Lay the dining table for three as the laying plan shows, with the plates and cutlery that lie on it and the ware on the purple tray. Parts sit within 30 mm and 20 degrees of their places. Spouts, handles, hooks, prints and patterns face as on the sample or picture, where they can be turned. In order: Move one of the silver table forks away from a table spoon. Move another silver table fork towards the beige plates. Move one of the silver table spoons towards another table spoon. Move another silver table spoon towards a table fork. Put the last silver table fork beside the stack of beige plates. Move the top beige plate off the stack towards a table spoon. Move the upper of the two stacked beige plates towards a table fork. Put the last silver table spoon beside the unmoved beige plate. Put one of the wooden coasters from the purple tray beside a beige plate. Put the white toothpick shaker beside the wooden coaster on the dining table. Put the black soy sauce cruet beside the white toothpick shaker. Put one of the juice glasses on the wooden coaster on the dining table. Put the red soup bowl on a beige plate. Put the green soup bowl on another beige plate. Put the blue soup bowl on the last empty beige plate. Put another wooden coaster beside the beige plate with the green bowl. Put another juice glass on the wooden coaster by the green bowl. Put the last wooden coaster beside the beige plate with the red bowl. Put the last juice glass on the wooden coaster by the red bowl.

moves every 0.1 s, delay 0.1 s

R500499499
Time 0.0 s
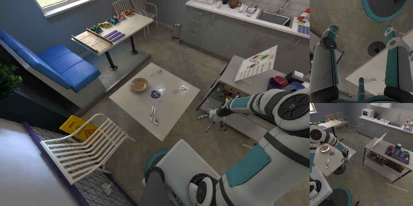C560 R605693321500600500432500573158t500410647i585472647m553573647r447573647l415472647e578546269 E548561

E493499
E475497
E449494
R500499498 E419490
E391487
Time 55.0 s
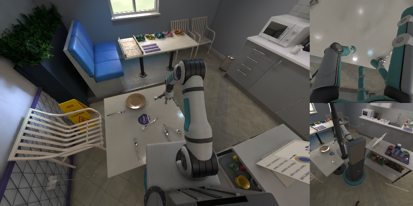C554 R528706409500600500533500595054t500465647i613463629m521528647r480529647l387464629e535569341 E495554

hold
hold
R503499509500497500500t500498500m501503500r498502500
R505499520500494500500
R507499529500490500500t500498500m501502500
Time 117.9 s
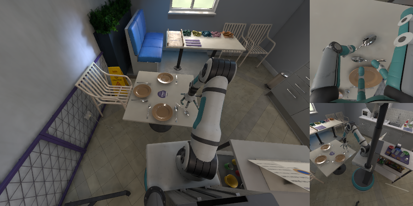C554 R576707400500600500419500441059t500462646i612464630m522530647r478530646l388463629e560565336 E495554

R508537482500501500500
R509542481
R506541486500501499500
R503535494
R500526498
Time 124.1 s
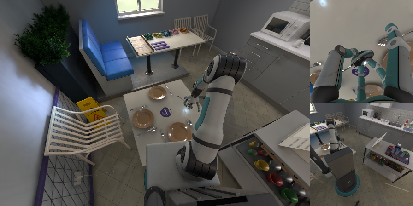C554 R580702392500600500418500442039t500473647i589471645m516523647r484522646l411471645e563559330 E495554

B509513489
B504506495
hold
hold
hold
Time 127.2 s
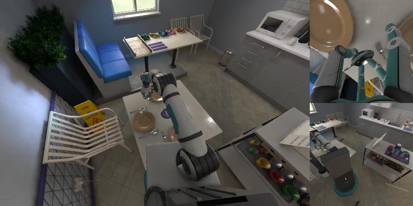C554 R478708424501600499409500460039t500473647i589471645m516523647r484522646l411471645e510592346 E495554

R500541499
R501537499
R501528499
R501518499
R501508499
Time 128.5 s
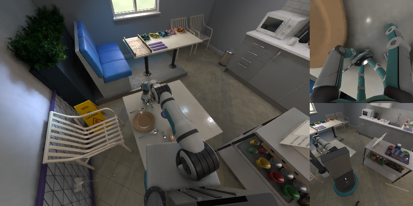C554 R475733425500600500409500460039t500473647i589471645m516523647r484522646l411471645e508611348 E495554

hold
Rt500504499m499497499r501498499
Rt500501500m500499500r500499500
Rt500499500m500501500r500501500
Rm501501500r499501500
Rt500499500r499501500
Rm501501500r499501500
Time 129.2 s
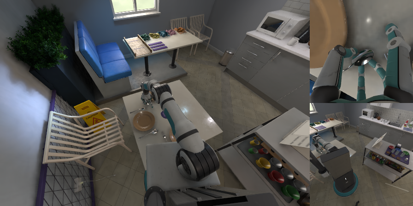C554 R475733425500600500409500460042t500471647i589471645m517524647r484523647l411471645e508611348 E495554

R501499499t500495500i502499499m503504500r497504500l498499499
Rt500494499i512496493m504505500r496505500l488496494
Ri516495490m503503500r497504500l487496492
Ri515495490l485495489
Ri512496491l489496491
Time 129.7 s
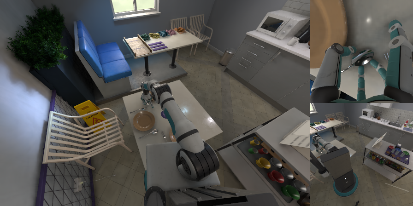C554 R475733425500600500409500460052t500466647i596469642m520528647r480527647l404469642e508611348 E495554

Ri508497493l491497493
R501492499i506498495
R501481499l497499497
R503468498500502500500l497499498
R507458494500504500500
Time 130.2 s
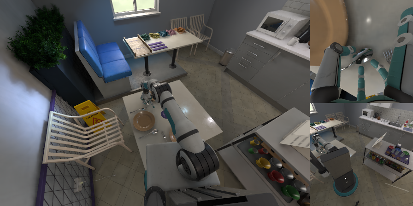C554 R475731425500600500409500460054t500465646i612464630m520528647r479528647l390464631e508608348 E495554

R515458487500509500500
R525467480500514500500
R531475475500517500500
R532477474499518500500
R531477474499519500500
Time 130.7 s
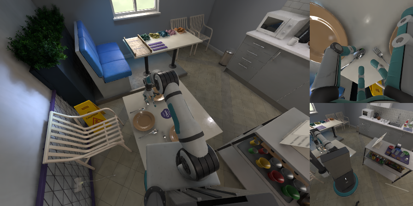C554 R485711418500600501402500479054t500465646i613464629m520528647r479528647l387463629e513583343 E495554

R531477475500519500500
R531477475500518500500
R531477474499518500500
R531478474499518500500
R532478475499518499500
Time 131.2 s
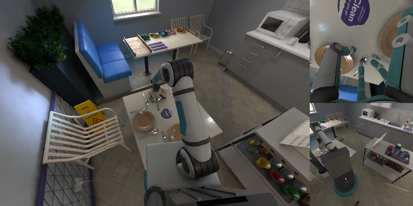C554 R501699404500600501401499514054t500465646i613464629m520528647r479528647l387463629e522564335 E495554

R531477475499518499500
R531477474500518500500
R531477474500518500500
R531477475499518500500
R531478475499518500500
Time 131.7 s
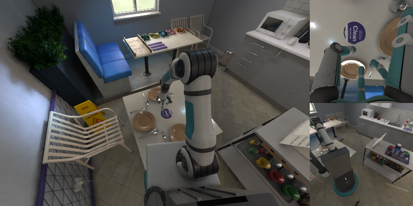C554 R517688392500600501410499544054t500465646i613464629m520528647r479528647l387463629e532549322 E495554

R531478474499518500500
R531477474500518499500
R532477475500519499500
R532477475499519500500
R531478475499518500500
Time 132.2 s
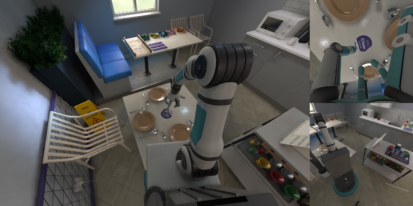C554 R533676378500600501431500572054t500465646i613464629m520528647r479528647l387463629e540538307 E495554

R531478475500518500500
R531478474500518500500
R531478474499518499500
R530478475499517499500
R526481479500515500500
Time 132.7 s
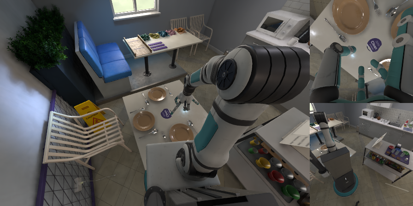C554 R552663364500600500464500593054t500465646i613464629m520528647r479528647l387463629e544532289 E495554

R520485483500512500500
R513490489499508499500
hold
hold
hold
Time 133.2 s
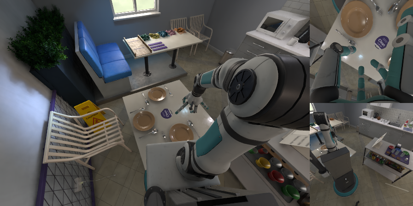C554 R561656356500600500482500598054t500465646i613464629m520528647r479528647l387463629e545530279 E495554

R501500500
hold
R501500500
hold
R501500500
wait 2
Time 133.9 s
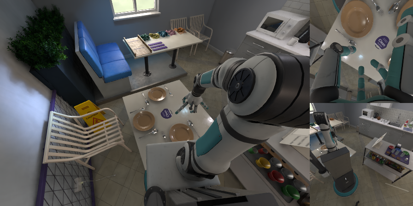C554 R561657357501600499482501598054t500465646i613464629m520528647r479528647l387463629e545530279 E495554

Rm500501500r500501500
Rt500492503i496501503m505507502r495507502l504501503
Rt500474506i488504510m515521505r485521505l512504510
Rt500458503i479507514m525535502r476533503l520507514
Rt500456497i478507513m526536497r474536498l522507513
Rt500472495i484505509m519525495r481526495l517505509
Rt500486496
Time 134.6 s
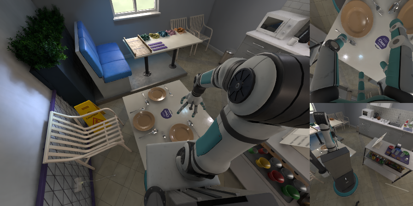C554 R561657357501600500482501598133t500424651i594470643m543560651r457559651l406469643e545530279 E495554

Rt500495498
hold
Ri499500500
B500499496
B500498488
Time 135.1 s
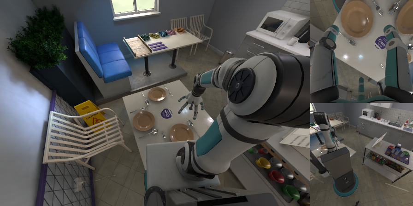C554 R561657357501600500482501598158t500410646i586472647m553572647r447573647l414472647e545530279 E495554

B500497479
B500495470
B501494462
B501493455
B500491448
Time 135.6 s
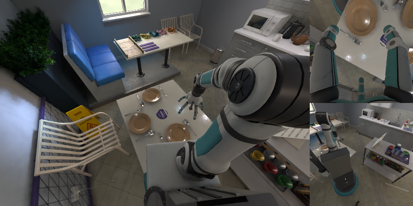C554 R561657357501600500482501598158t500409646i586472647m553572647r447573647l414472647e546530280 E495554

B500490441
B500490435
B501489431
B501488427
B500488423
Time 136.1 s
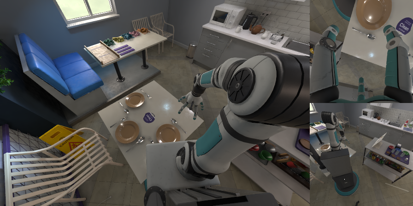C554 R561657357501600500482501598158t500409646i586472647m553572647r447573647l414472647e545530280 E495554

B500487420
B500487419
B500487419
B500487419
B501487420
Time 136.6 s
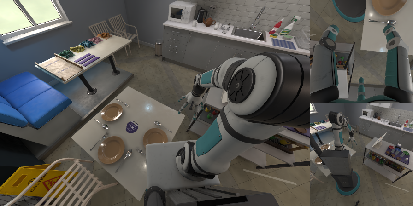C554 R561657357500600499482501598158t500409646i586472647m553572647r447573647l414472647e545530279 E495554

B501488423
B500488426
B500489430
B500490435
B500490441
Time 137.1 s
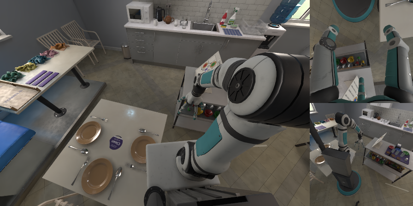C554 R561657357500600499482501598158t500409646i586472647m553572647r447573647l414472647e545530279 E495554

B501491447
B501493454
B500494462
B500495470
B500497478
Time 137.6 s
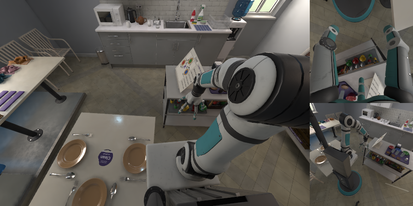C554 R561657357500600499482501598158t500409646i586472647m553572647r447573647l414472647e545530279 E495554

B500498487
B501499495
B504498495
B510495489
B517491481
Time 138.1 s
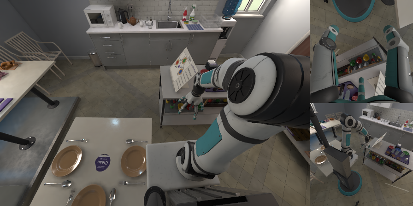C554 R561656357501600500482500598158t500409646i586472647m553572647r447573647l414472647e545530280 E495554

B525488474
R502501502500500501500 B531485467
B536482461
B540479455
B544476450
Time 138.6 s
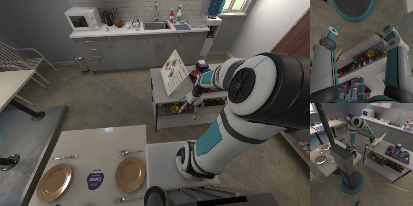C554 R561657357500600500482500598158t500409646i586472647m553572647r447573647l414472647e545530280 E495554

B548474445
B551472442
B553471440
B554471439
B555471438
